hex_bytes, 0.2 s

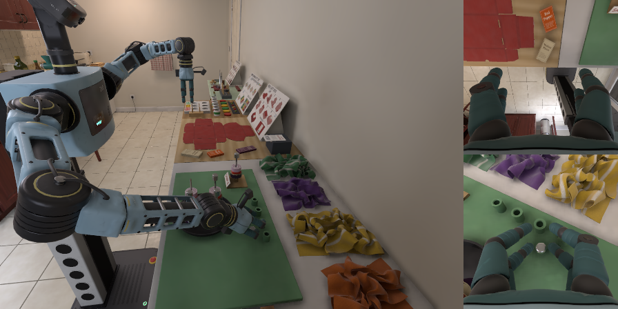R 86 530 519, 61 64 46, 61 0 -79, 24, tips 19 -20 131, 19 20 131, -19 20 131, -19 -20 131. L -204 274 1073, 0 100 0, 14 0 -99, 112, tips 19 66 131, 19 -66 131, -19 -66 131, -19 66 131. Base. Camera 1444, 1 48 88, 100 -2 0

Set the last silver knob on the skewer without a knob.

7CC8038307F98127F3DB08008488098007C38058007C180680083D806800800800800800800000800800800800800800800800800800800800800800800
